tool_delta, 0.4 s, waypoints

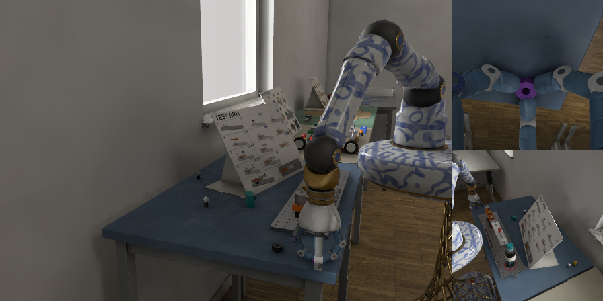R 196 446 762, 0 100 0, 73 0 -68, 16, tips 0 -17 131, 13 8 131, -13 8 132. Base. Camera 445, 0 24 97, 100 2 0

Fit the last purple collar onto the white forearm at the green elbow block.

R536480450500500500485t500506497i491495494m509495494 B500500500
